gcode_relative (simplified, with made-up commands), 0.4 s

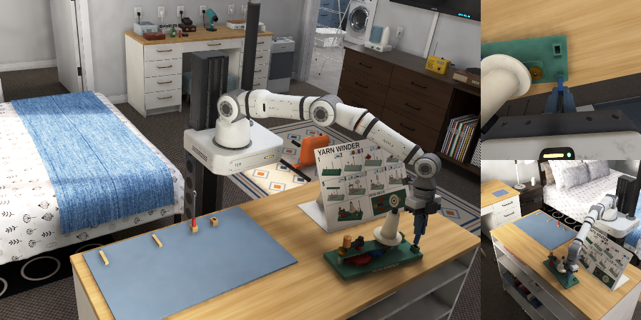R 818 242 964, 20 -4 -98, 18 98 -1, 9. Base. Camera 1436 -959 1811, -71 52 -47, 56 83 8

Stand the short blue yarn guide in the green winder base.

G91 G1 X3.1 Y-1.3 Z-8.9 A0.0 B0.0 C0.0 S0.0
